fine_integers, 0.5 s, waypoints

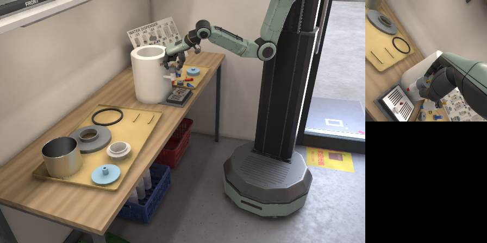R 391 -462 1015, -15 -24 -96, 43 -89 16, 21, tips 17 29 148, 21 84 151, 9 54 76, -13 52 67. Base. Camera 1676 371 1683, -71 -44 -55, -50 86 -4
39126,-46243,101455,28545,6223,-2909,2074,1686,2897,14836,2110,8387,15057,853,5377,7556,-1345,5185,6739,0,0,0

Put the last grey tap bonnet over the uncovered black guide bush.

38454,-46021,106015,28553,6224,-2904,3270,1825,2058,14838,1990,9164,14955,803,5300,8336,-1343,5046,7404,-20,4,3
